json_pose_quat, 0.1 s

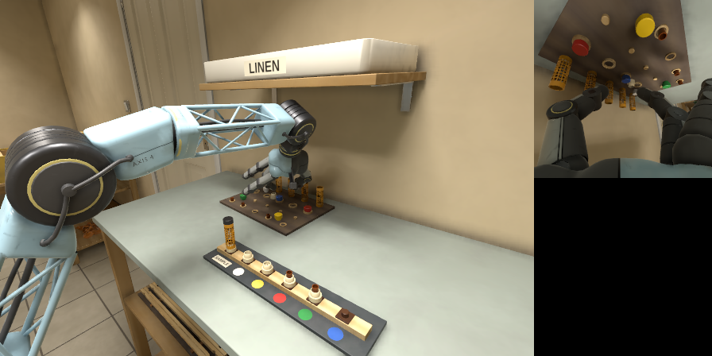R 821 200 97, 25 54 -81, -88 48 5, 49, tips 0 -37 176, 30 124 157, 0 35 178, -30 125 157. Camera 358 -481 416, 48 81 -33, 85 -52 -5
{"arm": {"position": [0.821, 0.200, 0.097], "rotation": [0.254, -0.477, 0.822, 0.179], "gripper": 0.049, "thumb": [0.000, -0.037, 0.176], "index": [0.030, 0.124, 0.157], "middle": [0.000, 0.035, 0.178], "ring": [-0.030, 0.125, 0.157]}}

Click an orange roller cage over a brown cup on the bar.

{"arm": {"position": [0.862, 0.236, 0.109], "rotation": [0.278, -0.482, 0.806, 0.201], "gripper": 0.048, "thumb": [0.000, -0.036, 0.176], "ring": [-0.030, 0.126, 0.156]}}
